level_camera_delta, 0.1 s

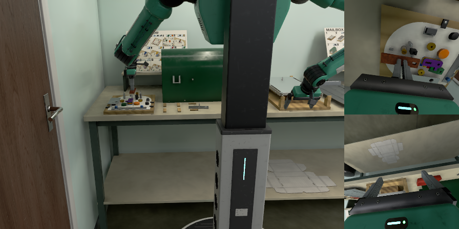R 589 438 1389, -1 81 59, -100 0 -2, 110. L -248 448 1829, 0 100 0, 2 0 -100, 5. Base. Camera 532, 0 32 95, 100 1 0

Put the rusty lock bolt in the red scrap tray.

R500500500 L512449489500503499495 B500500500
